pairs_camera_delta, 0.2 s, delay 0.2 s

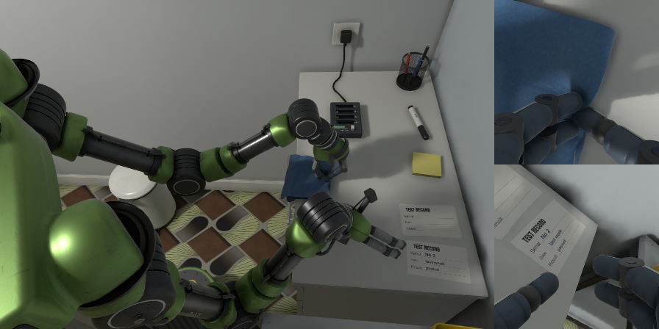R 317 172 818, 86 42 30, 20 26 -94, 27, tips 0 -23 145, 12 21 146, -12 21 147. L 227 28 1048, 10 59 80, 98 7 -17, 0, tips 0 8 145, 12 -5 147, -12 -5 147. Camera 1480, -11 -58 -81

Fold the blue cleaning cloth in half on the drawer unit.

R: position x=+0 y=+0 z=+0 grip=-1 thumb thumb_x=+0 thumb_y=+0 thumb_z=+0 index index_x=+0 index_y=+0 index_z=+0 middle middle_x=+0 middle_y=+0 middle_z=+0 | L: position x=+40 y=+1 z=-2 rotation rx=+1.2 ry=-4.4 rz=+3.1 thumb thumb_x=+0 thumb_y=-10 thumb_z=-5 index index_x=+0 index_y=+8 index_z=-4 middle middle_x=+0 middle_y=+8 middle_z=-3
